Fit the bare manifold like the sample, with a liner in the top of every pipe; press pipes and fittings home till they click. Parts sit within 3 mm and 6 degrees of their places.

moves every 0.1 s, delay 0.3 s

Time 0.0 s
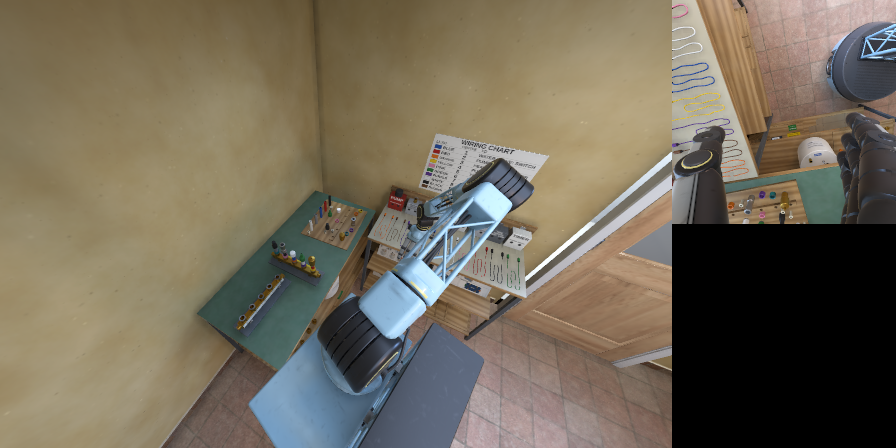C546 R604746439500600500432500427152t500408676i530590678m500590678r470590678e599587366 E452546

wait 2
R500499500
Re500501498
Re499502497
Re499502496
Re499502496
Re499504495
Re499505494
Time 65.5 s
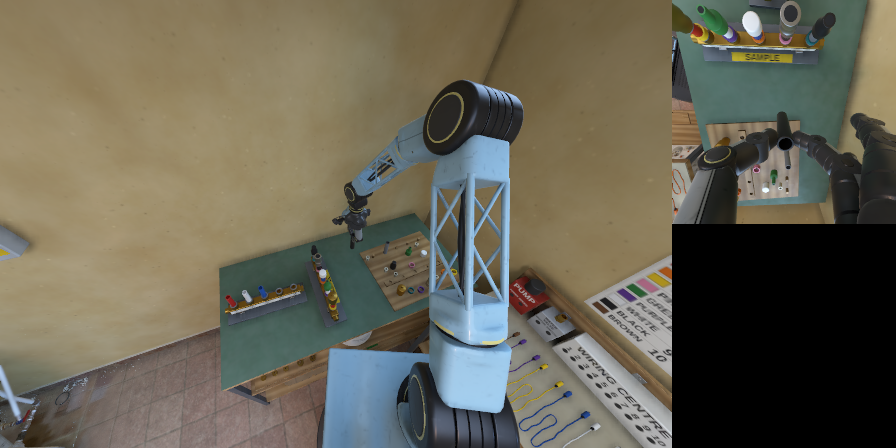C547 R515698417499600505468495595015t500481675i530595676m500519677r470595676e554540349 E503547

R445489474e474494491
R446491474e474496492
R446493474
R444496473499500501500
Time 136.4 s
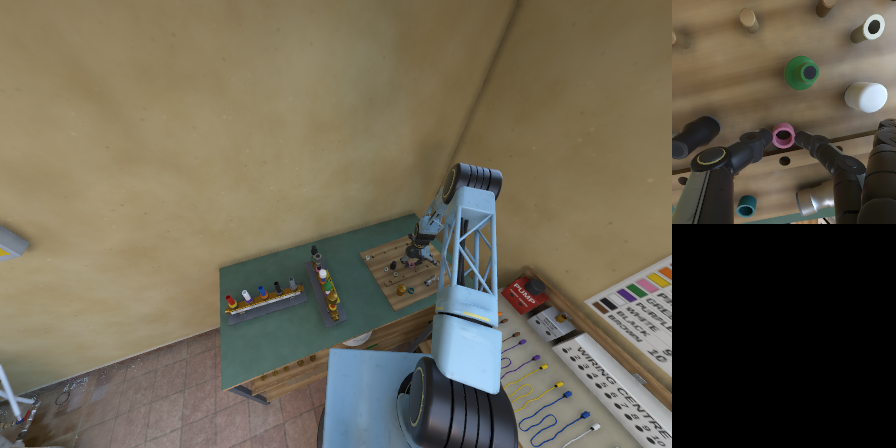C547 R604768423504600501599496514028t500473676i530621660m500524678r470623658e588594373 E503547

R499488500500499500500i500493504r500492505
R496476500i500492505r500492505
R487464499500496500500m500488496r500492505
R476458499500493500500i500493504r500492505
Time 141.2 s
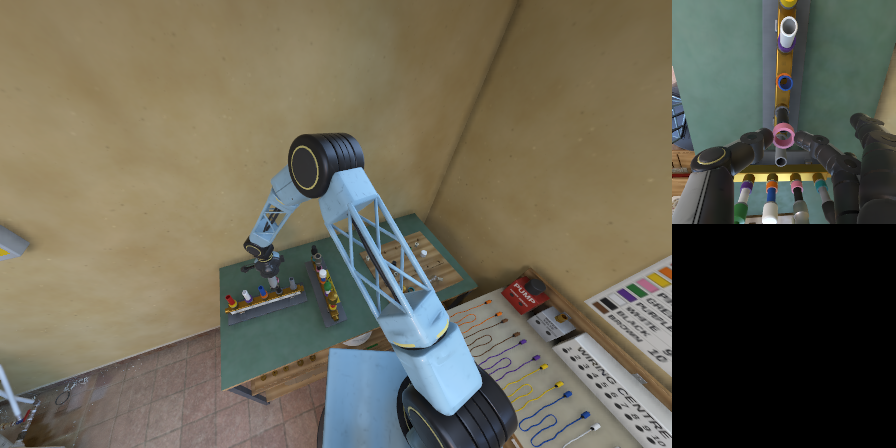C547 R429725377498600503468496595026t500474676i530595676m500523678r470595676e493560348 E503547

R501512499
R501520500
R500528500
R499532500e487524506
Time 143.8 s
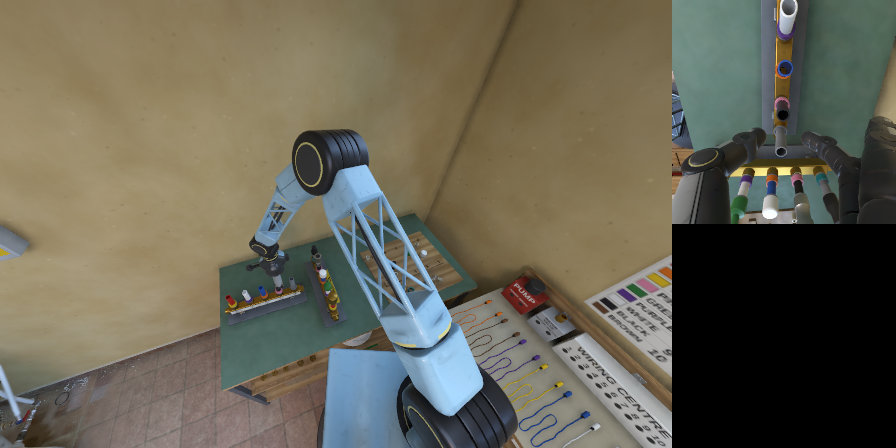C547 R436721379499600504469496595047t500464676i530614666m500534678r470615664e495558348 E503547

R554487514i500505496r500501499e539484502
R555494513499502499500i500505496e536488503
R556500512499503499500i500505496e534492504
R557505511500503500500e531495504
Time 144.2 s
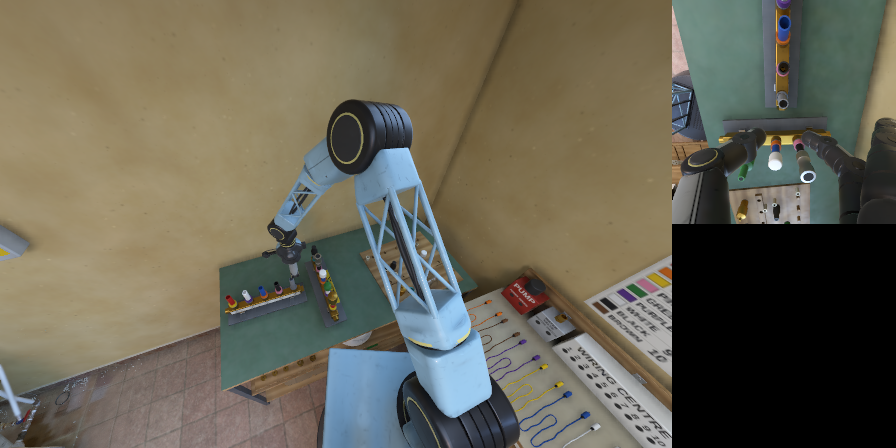C547 R455709384498600504473496596047t500464676i530619662m500534678r470624657e512546346 E503547

R556508510500503500500e530497504
R556510508500503499500e529500506
R555513507500503499500e527502507
R555515506e525504508
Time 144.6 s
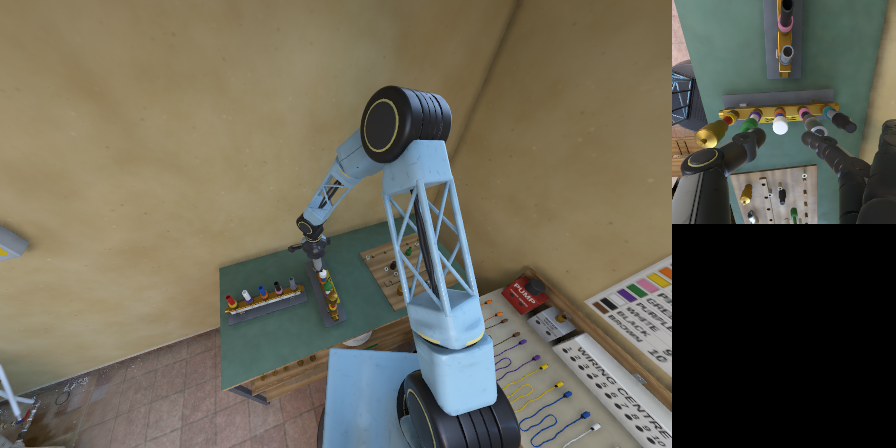C547 R479709389498600504476496597047t500464676i530624658m500534678r470625657e527542347 E503547

R554517505500502500500
R554518504500503500500
R554518503500503500500
R554518502500503500500
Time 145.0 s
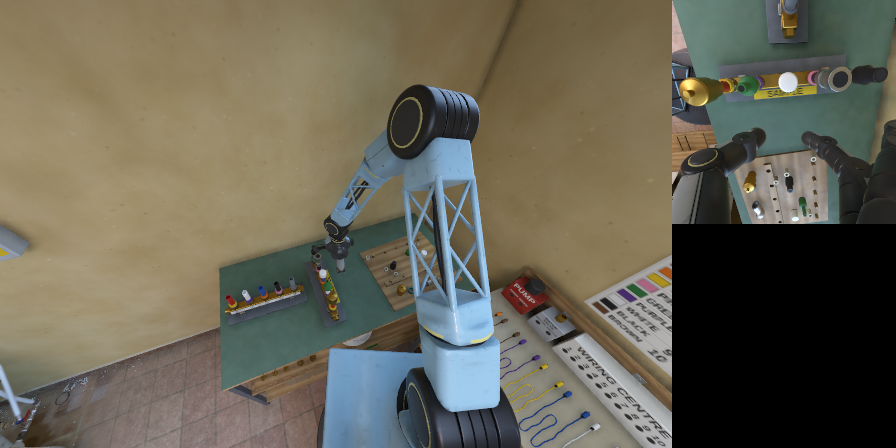C547 R502715392499600504479496598047t500464676i530625657m500534678r470625657e539542350 E503547

R553519501
R553520500500502499500
R553519499500503499500
R554519498
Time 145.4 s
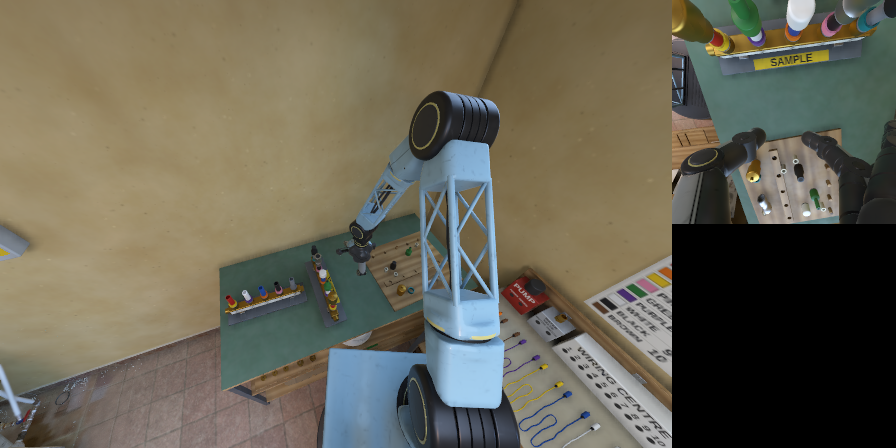C547 R525723393499600504483496599047t500464676i530625657m500534678r470625657e550546353 E503547

R554519497500502500500
R555519496500503500500
R554519495501503500500e534514503
R553519494501503499500e534515502
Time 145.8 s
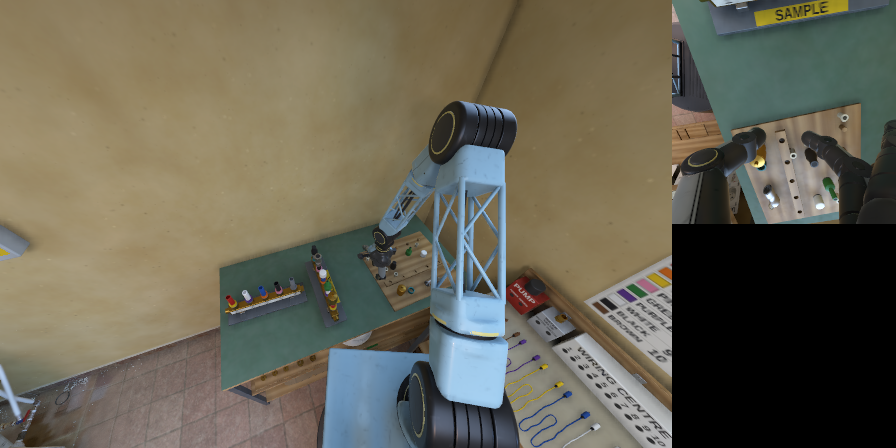C547 R548732392499600503486497599047t500464676i530625657m500534678r470625657e562551357 E503547

R552521493e533517502
R551524492500502500500e530520504
R549526491500503500500e530523504
R542529493
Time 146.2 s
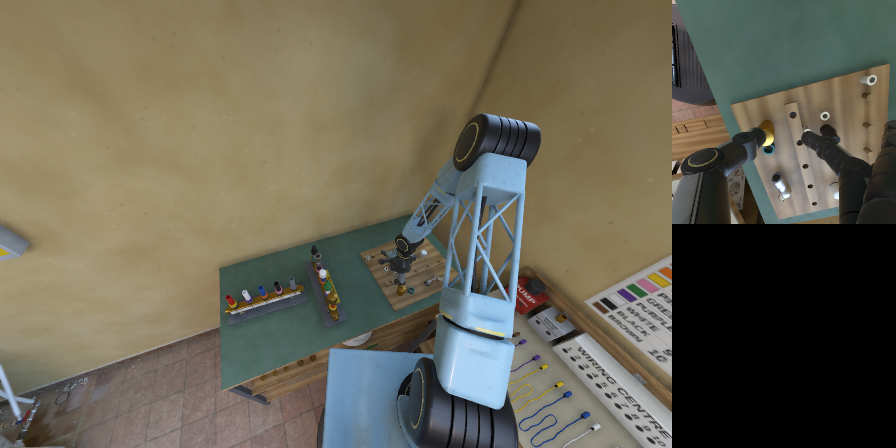C547 R571740390500600504490496599047t500464676i530625657m500534678r470625657e578557358 E503547

R534531493
R521527496500501499500
R510520498
R503511500
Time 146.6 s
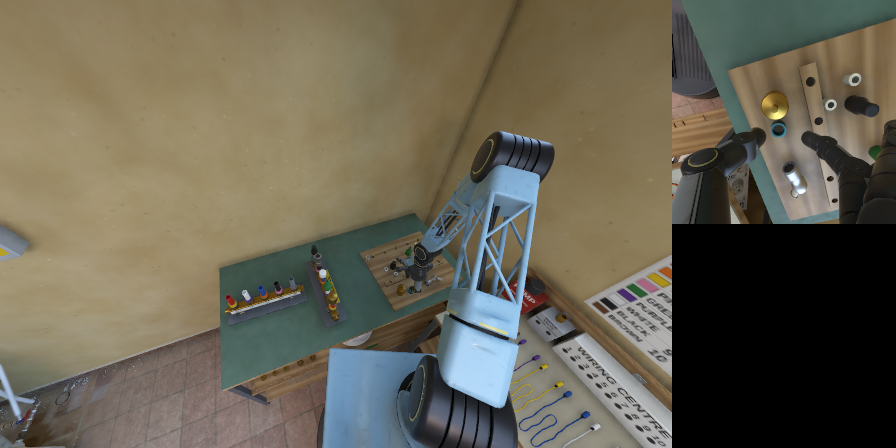C547 R590752387499600503493497600047t500464676i530625657m500534678r470625657e592567360 E503547

R501504499
hold
R499499500
hold
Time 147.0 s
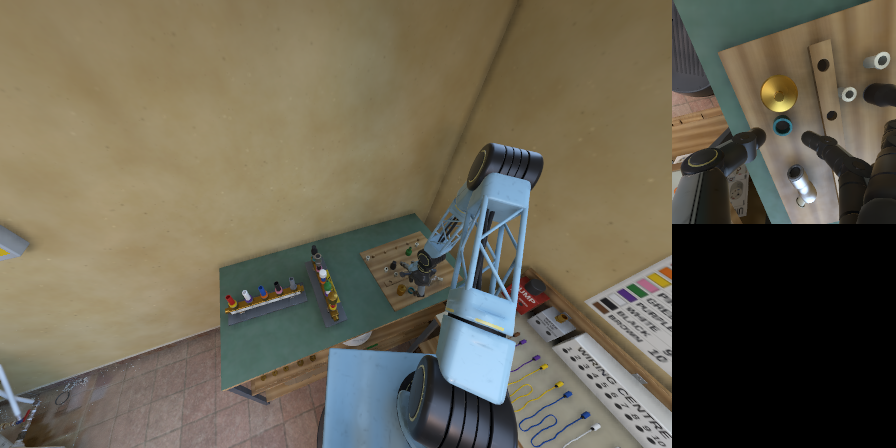C547 R595759386500600503494497600047t500464676i530625657m500534678r470625657e595575363 E503547

hold
hold
R500509500t500503500m500496500
R500517500t500505500m500495500
R500520500m500495500
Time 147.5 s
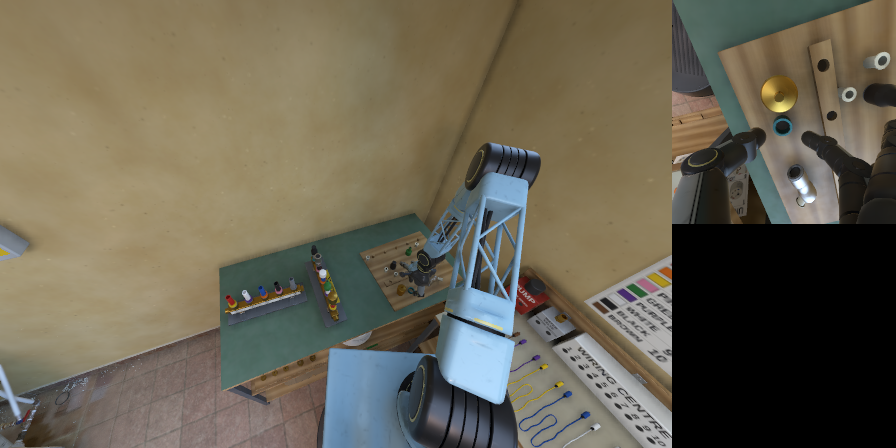C547 R595759386500600503494497600047t500464676i530625657m500534678r470625657e594575363 E503547

R500516500t500505500m500495500
R500509500t500505500m500495500
Rt500505500m500495500
R500500500t500505500m500495500
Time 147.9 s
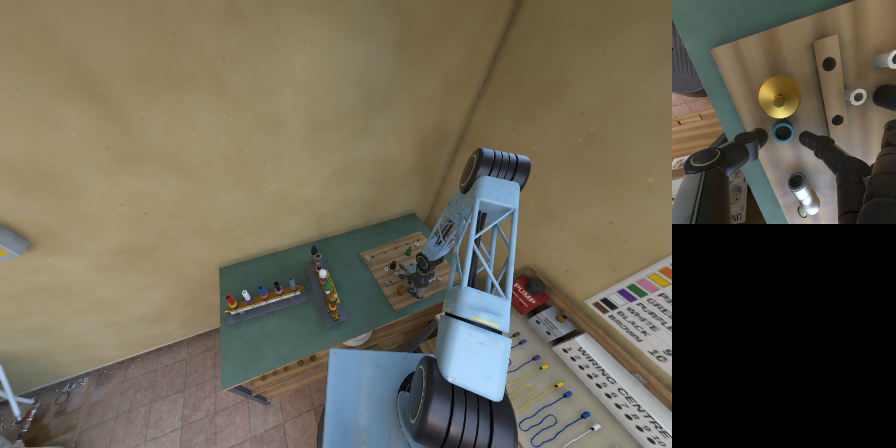C547 R595765385500600503494497600040t500467676i530625657m500530678r470625657e593581366 E503547

Rt500505500m500495500
Rt500501500m500498500
Rt500503499i500498502m500494498r500497502
Rt500506498i500493506m500490496r500493506
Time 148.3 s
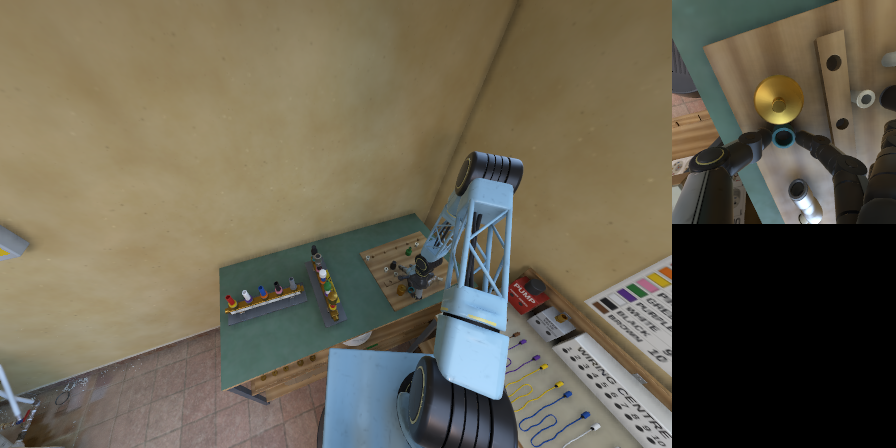C547 R595767385500600503494497600029t500472676i530625657m500525678r470625657e592583368 E503547

Rt500507497m500488495r500493506
Ri500492506m500489496r500492506
Rt500508498i500492506m500488497r500492506
R500498500t500508498i500492506r500492506
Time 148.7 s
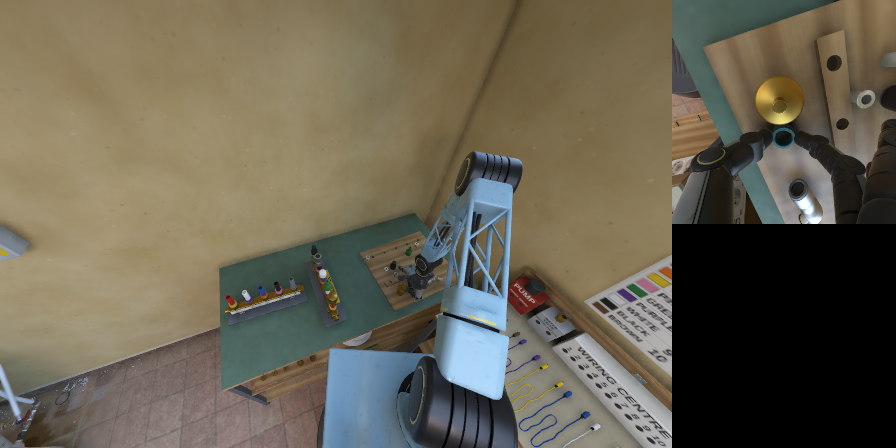C547 R595767385500600503494497600027t500473676i530621660m500523678r470621660e591583368 E503547

R499488500i500492505r500492505
R498476499i500492505m500488496r500492505
R492463499i500492505r500492505
R484455499i500492505r500492505
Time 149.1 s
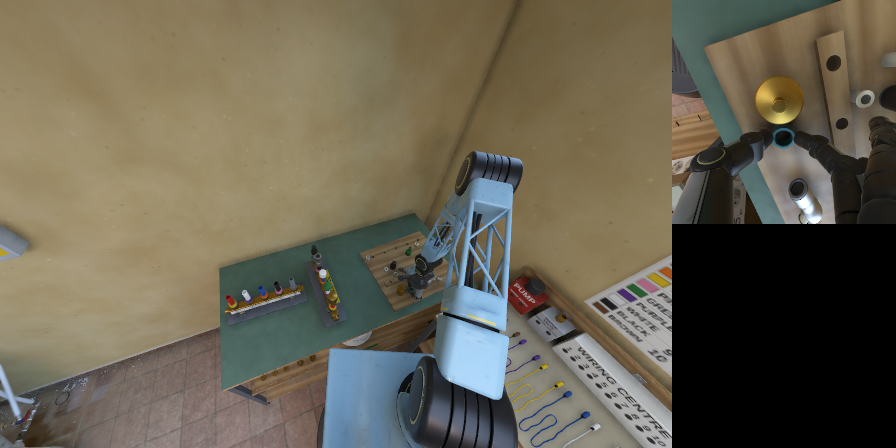C547 R595767385500600503494497600026t500474676i530612667m500523678r470612667e591583367 E503547

R474453499500499501500i500493504r500492504
R467457499500498501500
R462462499499498500500
R458466499499498500500i500498501r500496501
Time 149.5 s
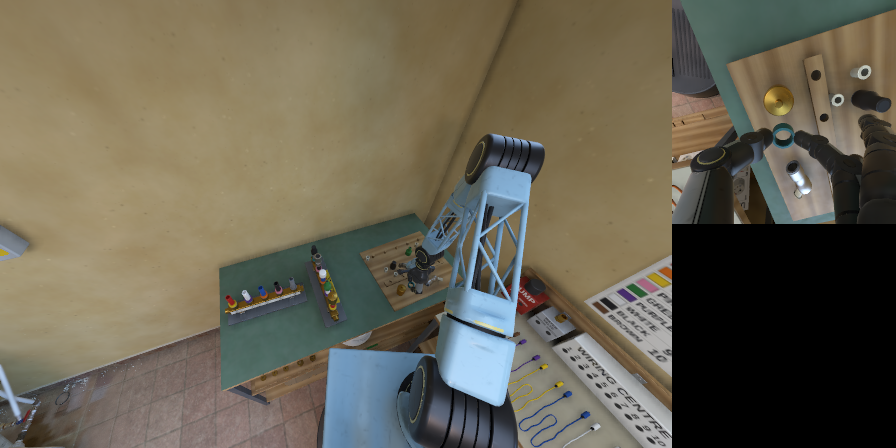C547 R590750385500600504494496600026t500474676i530602673m500523678r470602673e590569361 E503547

R455469499499498500500
R453472498499497500500e476477489
R451475498500497501500
R450478499500497501500
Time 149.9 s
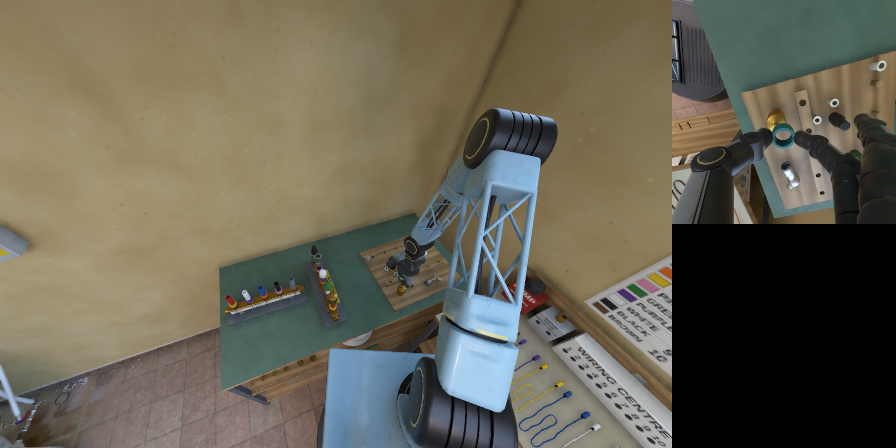C547 R574734385500600504491496600026t500474676i530599675m500523678r470595676e581553354 E503547

R449480498
R449481499499497500500
R449481499500497500500
R448483498500497500500
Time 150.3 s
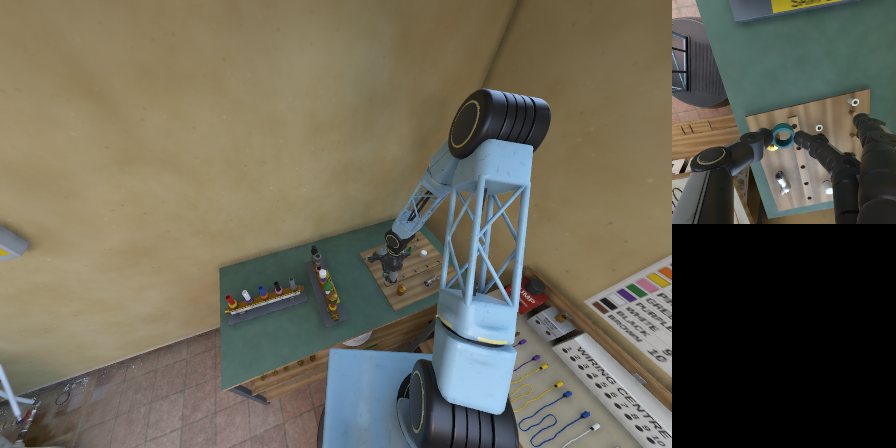C547 R552724384500600504487496599026t500474676i530598675m500523678r470594676e568544350 E503547

R447484498
R447485499499497501500e480494494
R448486499500497501500e481496495
R448487498500497500500
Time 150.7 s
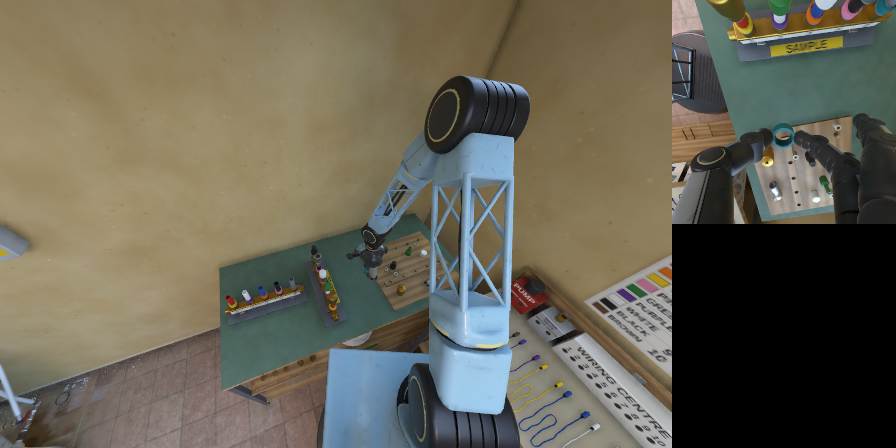C547 R530716384500600504483496598026t500474676i530598675m500523678r470594676e554538347 E503547

R447488498500497500500
R446489499500497501500
R447490499499497501500
R447491498499497500500
